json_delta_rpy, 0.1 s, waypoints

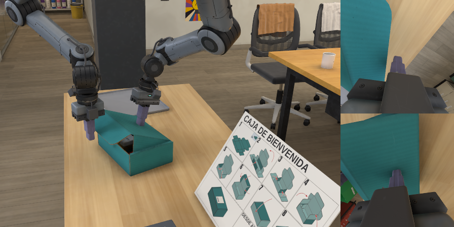R 265 13 122, -21 12 -97, 84 -48 -24, 0. L 97 109 120, 0 0 -100, -87 50 0, 0. Base. Camera -766 -605 706, 82 40 -42, 44 -90 2

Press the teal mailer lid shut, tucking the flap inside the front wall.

{"right": {"position": {"x": 0.7, "y": -1.0, "z": 0.6}, "rotation": {"roll": 0.1, "pitch": -0.5, "yaw": 0.3}}, "left": {"position": {"x": 21.5, "y": -12.5, "z": -4.8}, "rotation": {"roll": -0.2, "pitch": 0.0, "yaw": -0.5}}, "base": {"forward": 0.0, "left": -0.1, "turn_left": 0.0}}
